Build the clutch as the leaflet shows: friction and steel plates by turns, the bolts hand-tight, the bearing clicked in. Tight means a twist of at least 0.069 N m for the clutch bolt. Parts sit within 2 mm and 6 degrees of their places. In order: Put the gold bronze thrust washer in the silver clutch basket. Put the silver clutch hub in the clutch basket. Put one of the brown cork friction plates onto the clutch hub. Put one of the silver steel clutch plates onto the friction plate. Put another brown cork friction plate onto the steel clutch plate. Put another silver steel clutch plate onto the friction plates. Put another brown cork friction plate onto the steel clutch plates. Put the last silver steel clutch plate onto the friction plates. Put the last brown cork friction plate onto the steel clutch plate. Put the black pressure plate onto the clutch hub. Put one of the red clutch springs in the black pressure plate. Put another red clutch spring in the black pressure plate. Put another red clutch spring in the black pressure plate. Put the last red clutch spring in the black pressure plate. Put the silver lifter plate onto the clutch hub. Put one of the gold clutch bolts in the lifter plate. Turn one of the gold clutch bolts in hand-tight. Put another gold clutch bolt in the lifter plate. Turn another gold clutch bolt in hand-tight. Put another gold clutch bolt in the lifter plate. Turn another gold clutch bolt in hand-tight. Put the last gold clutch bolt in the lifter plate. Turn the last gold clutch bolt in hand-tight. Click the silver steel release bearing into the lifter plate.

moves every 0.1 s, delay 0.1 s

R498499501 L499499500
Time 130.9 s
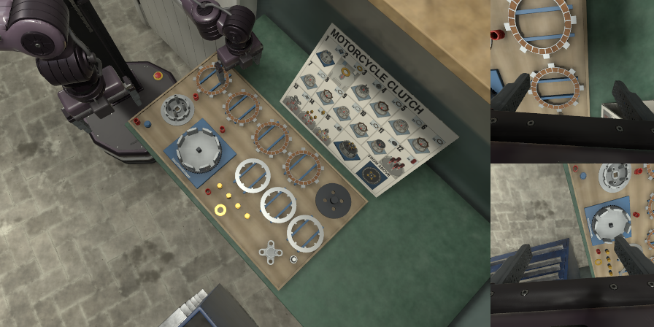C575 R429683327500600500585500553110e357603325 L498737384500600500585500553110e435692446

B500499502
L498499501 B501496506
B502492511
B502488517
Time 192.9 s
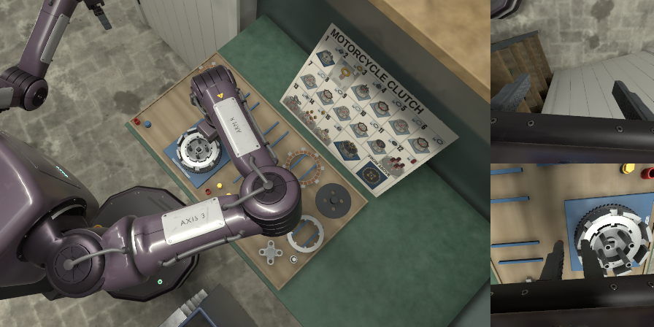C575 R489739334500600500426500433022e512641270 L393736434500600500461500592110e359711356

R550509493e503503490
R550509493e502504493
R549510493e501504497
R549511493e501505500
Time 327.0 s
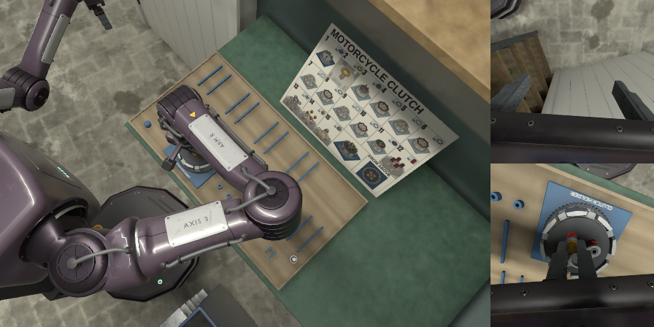C575 R468740322500600500409500540019e512644270 L393736434500600500461500592110e359711356

hold
hold
R499499499
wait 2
R500499499500476500500
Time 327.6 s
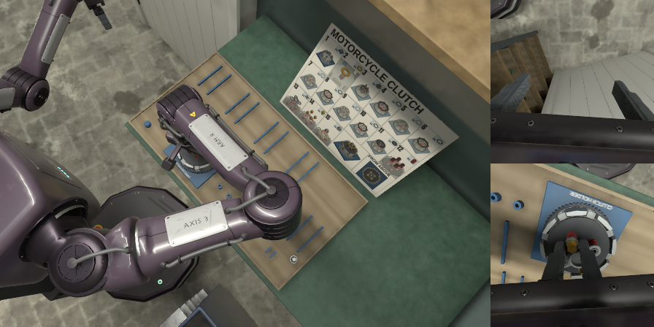C575 R468740322500600500408500540019e512645270 L393736434500600500461500592110e359711356

R500499499500452500500e498493504
R499500499500444500500
R499500499500443500500
R500499499500443500500e498490504
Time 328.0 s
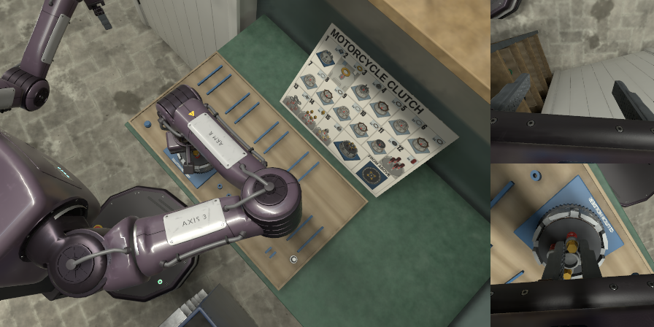C575 R467740323500600500407500463019e511642271 L393736434500600500461500592110e359711356

R500499499500443500500
R499499499501443500500
R499499498501443500500e496490505
R500499498500443500500
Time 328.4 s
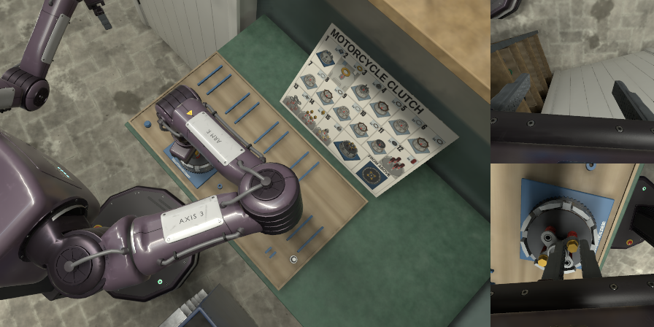C575 R467740323500600500459500409019e511639272 L393736434500600500461500592110e359711356

R500499499500443500500
R500500500500443500500
R499500499500443500500e495489507
R500499499501443500500
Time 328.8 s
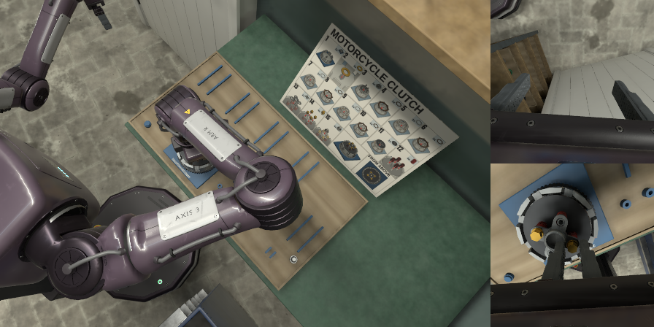C575 R468740322500600499553500415019e509633274 L393736434500600500461500592110e359711356

R500499499501443500500
R500499499500443500500e499500502
R500499499500443500500
R500500499500443500500e499500502
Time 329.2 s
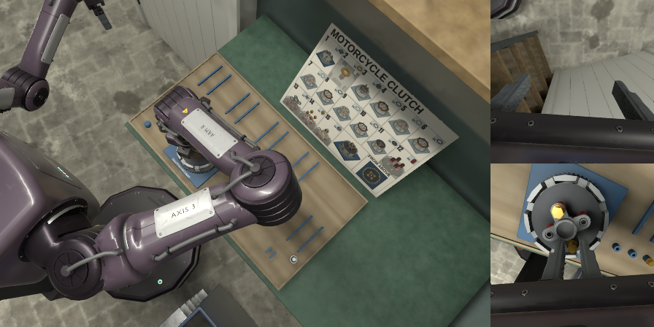C575 R468740322500600500597500475019e508631275 L393736434500600500461500592110e359711356

R499499499501443500500e500502500
R499499498500443500500
R500499499500443500500e500502501
R500500499500443500500
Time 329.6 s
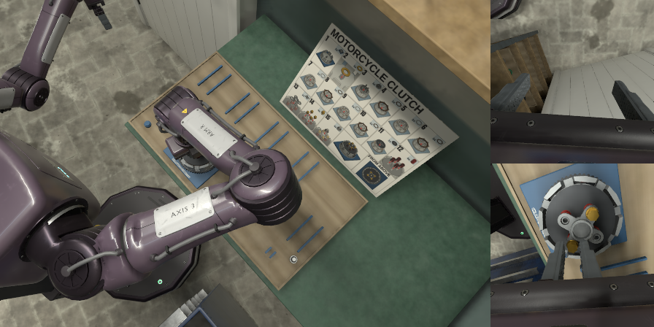C575 R468740323500600500574500567019e508631275 L393736434500600500461500592110e359711356

R500500498500443500500
R500499499501443500500e500502500
R499499499500447500481
R500500499500467500500
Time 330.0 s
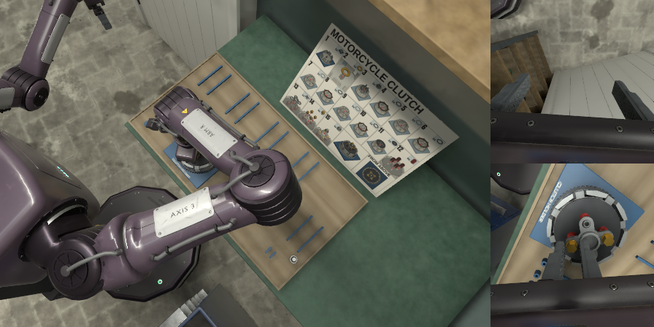C575 R467740322500600500509500600019e508630275 L393736434500600500461500592110e359711356

hold
R499500499500499500500
R499499499
hold
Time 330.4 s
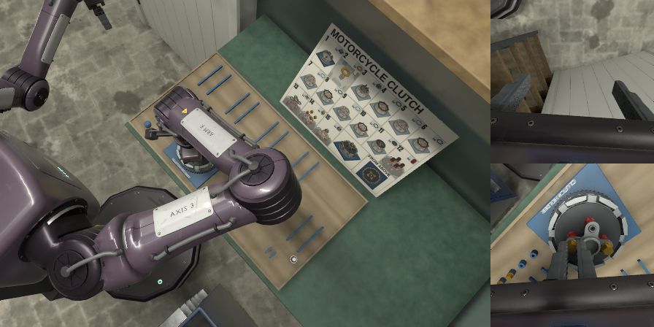C575 R468740322500600500489500599011e508630275 L393736434500600500461500592110e359711356

R499499499500504500500
R499499499500524500500
R499499499500546500500
R500499499501555500500
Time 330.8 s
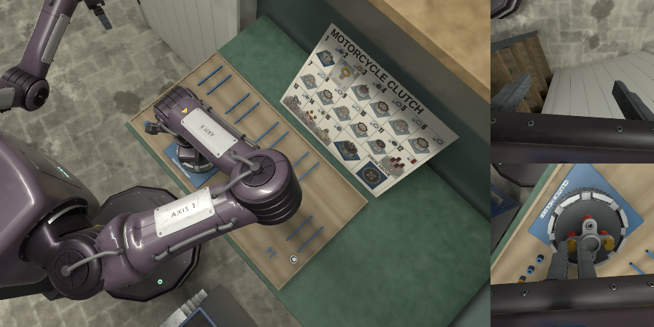C575 R468740322500600500525500597011e509632275 L393736434500600500461500592110e359711356

R500499499501556500500
R500499499500557500500
R499499499500557500500
R499500499501557500500e502509497
